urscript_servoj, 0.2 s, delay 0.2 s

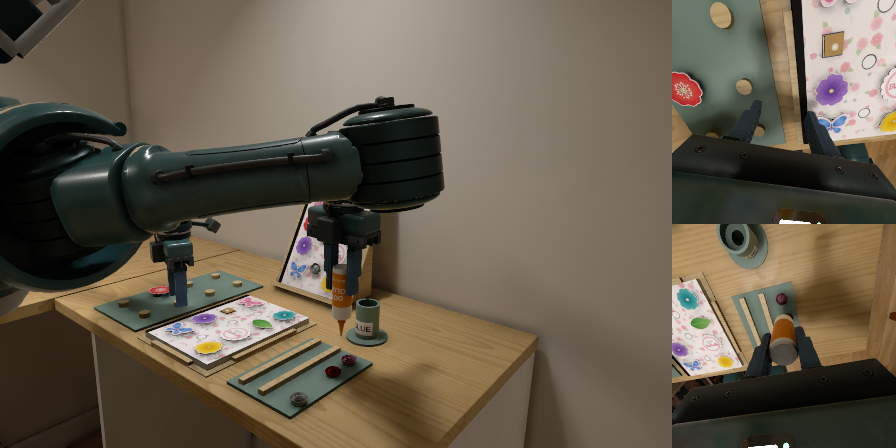R joints 107 58 -106 109 -82 85 -130, 434 -267 149, 1 0 -100, -1 -100 0, 30. L joints 88 37 -102 116 -97 78 -122, 382 111 48, 0 -1 -100, -37 -93 1, 59. Torso joints 360. Base. Camera -149 -717 419, 76 61 -23, 63 -78 2
servoj([1.8698, 1.0181, -1.8535, 1.9090, -1.4366, 1.4879, -2.2713]) # right
rq_move(185) # right
servoj([1.5390, 0.6399, -1.7830, 2.0160, -1.6947, 1.3646, -2.1349]) # left
rq_move(119) # left
set_torso([0.360])
set_base([0.000, 0.000, 0.0000])

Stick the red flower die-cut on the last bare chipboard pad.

rq_move(196) # right
servoj([1.5759, 0.8770, -1.8240, 1.9655, -1.6649, 1.3336, -2.5722]) # left
